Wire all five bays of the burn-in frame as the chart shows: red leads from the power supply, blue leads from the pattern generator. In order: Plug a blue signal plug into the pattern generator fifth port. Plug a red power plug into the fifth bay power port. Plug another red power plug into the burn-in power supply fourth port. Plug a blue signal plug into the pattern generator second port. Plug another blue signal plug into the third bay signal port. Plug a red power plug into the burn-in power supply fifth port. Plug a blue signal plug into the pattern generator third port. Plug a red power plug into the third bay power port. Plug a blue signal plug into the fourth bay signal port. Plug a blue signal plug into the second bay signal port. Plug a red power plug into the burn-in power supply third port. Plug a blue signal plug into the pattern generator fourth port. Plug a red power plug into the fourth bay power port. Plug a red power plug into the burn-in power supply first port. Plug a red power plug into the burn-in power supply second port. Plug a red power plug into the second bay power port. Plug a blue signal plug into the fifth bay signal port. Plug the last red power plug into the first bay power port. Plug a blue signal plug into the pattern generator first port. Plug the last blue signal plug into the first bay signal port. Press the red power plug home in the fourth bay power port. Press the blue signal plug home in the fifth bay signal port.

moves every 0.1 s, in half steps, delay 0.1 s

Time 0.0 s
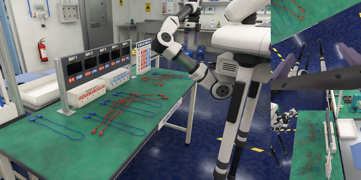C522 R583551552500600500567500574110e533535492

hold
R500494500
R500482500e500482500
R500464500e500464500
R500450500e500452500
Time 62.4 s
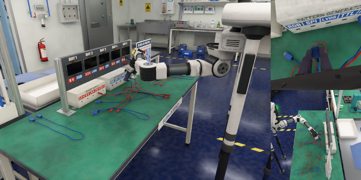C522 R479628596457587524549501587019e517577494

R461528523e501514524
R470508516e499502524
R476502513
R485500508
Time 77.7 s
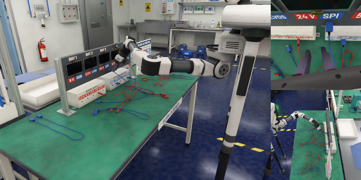C522 R463600570451586512523500597026e520562477

R517530432498460500500
R514526439500460498500e507502475
R511524443500460498500e507498479
R511524441500458500500
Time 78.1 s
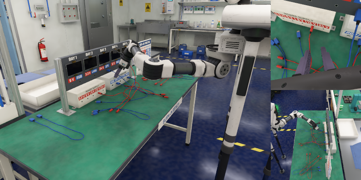C522 R467605557449586498495500600026e521563471

R511528441498460500500
R510528439500460498500
R510528437500460498500
R510528437500460500500
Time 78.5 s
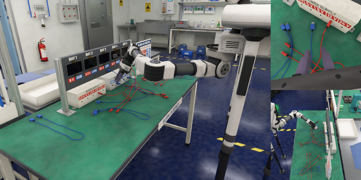C522 R469610545452586484468500595026e522566467

R510528439500460500500e505510478
R510528439500460500500e508490481
R512526439500460498500e508480483
R512526439500460498500e511470479
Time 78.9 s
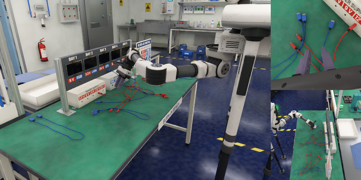C522 R471616532458586471443500582026e524565463

R512528439500460498500e510472481
R511528441500460500500e510472483
R511528447500460500500e507476489
R508528453500464500500e505488493
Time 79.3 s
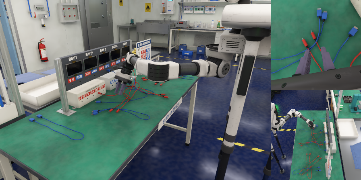C522 R473621520468586461423499563026e526560460

R502536454500468500500
R498546455500472500500
R494546465500478498500
R495536477500484498500
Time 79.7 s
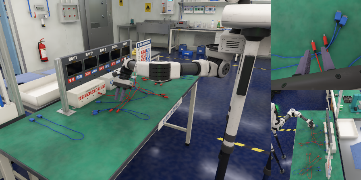C522 R474629511477586455411499545026e527564458

R497520490500490500500
hold
hold
hold
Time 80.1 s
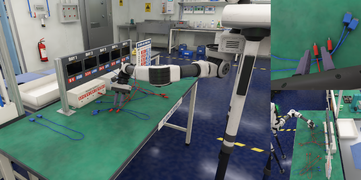C522 R473633509480586454408500539026e527566458

R500512496500504500500
R501526494500506498500
R501534492e503510494
R501530494500502500500
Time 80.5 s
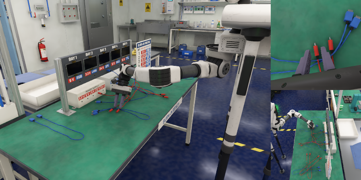C522 R473637508479587454409500542026e527567457

R500526496
R500522498
R498512498
hold
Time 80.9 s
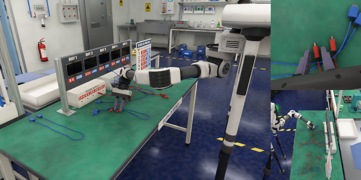C522 R473641508479586454409500542026e527569457

R500500500
R500500500500500500474
hold
R500500500
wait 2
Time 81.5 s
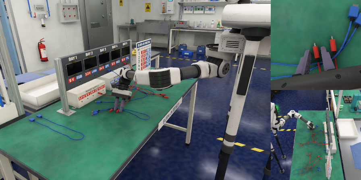C522 R473641508479586454409500542014e527569457

hold
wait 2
R501484504500506500500
R501468510500514500500
R499446522500524502500e502462498
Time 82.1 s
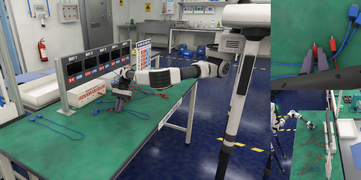C522 R473639508478586455410500544011e527568457

R498438532500532502500
R495450538500536500500
R492472535500538500500
R487490537500540500500
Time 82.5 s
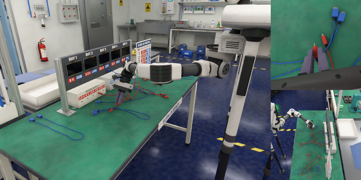C522 R473629514468586461422500563011e528562456

R487494541500540500500e500486502
R487494543500540500500
R486496545500540502500
R484498544500540500500
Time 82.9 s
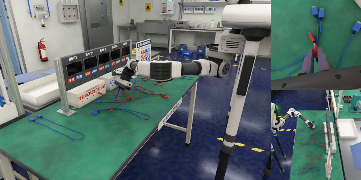C522 R470628521460586469439500580011e528560457

R484498544500540500500
R486496545500540500500e497492508
R488496547500540502500
R488496547500540502500
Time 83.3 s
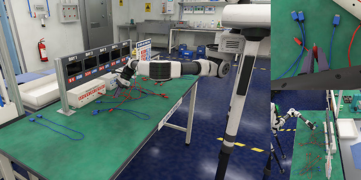C522 R467627531453586483467500594011e527559459

R488498545500540500500
R486498545500540500500
R486496545500540500500
R488496545500540500500e497498506
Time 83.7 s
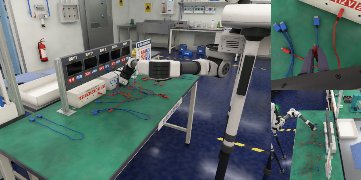C522 R465627539450586495491501600011e526560460

R488496545500540500500e497496506
R489498543500540502500e497500506
R487500543500538500500e495508509
R482502544500538500500e492510515
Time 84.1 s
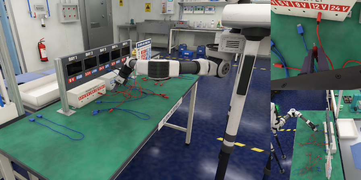C522 R462627549451586510522501598011e525560461

R476506547502536500500e489512521
R465518554502532500500
R455526557500526500500
R458526547500518500500
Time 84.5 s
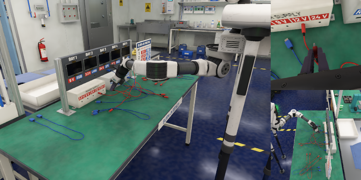C522 R457629559455587522544500590011e522564468

R468520532500510502500
R478516517
R482514512
R489510505500500500500
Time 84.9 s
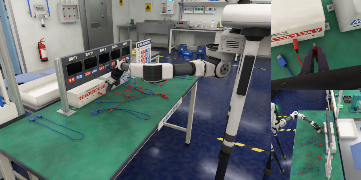C522 R451633565456586525550501587011e520567473

hold
hold
hold
hold
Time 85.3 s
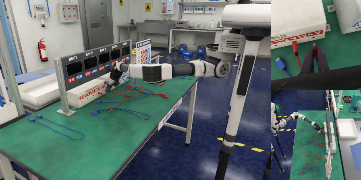C522 R449634566456586525550501587011e520568474

R494502501503502506500
R491502505505502511500e503500492
R489504507505502509500
R489500509501502504500
R487500508
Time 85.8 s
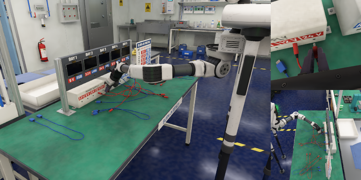C522 R448634567452583528551501586011e520569474

R487500508
R487500508
R485498508
R483500508
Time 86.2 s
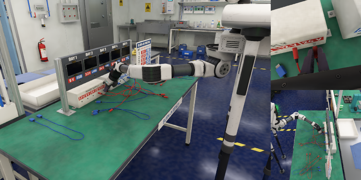C522 R446634568453584527552501586011e519569477

R481500510
R479500509
R479500509
hold
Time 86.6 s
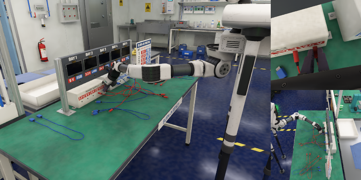C522 R444634569454585527552501586011e519570478

hold
R492500503
R498500500
R500500498
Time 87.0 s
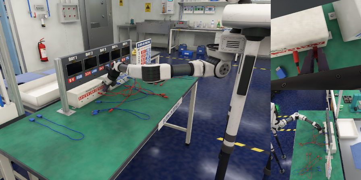C522 R444635569453584527552501586011e519570478

hold
hold
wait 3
R499498496
hold
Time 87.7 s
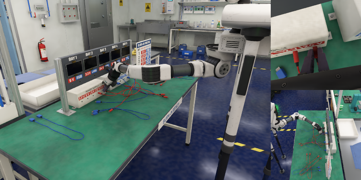C522 R444635569452583528552501586011e519570477

hold
R500498498500498500515
hold
hold
hold
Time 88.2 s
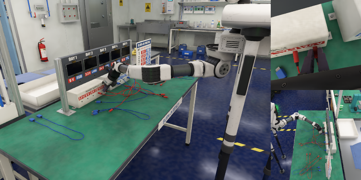C522 R444634569453584528551501586019e519570477

R500500500
hold
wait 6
R511488495498500498508e501484492
R524476487499500496500
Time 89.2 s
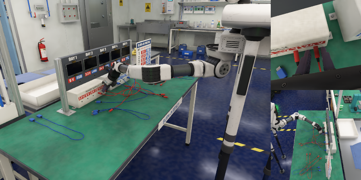C522 R444634569452584527551501586026e519569477

R538460469497496494500
R544454453497490492500e516458456
R536460434497478494500
R524476420499466496500
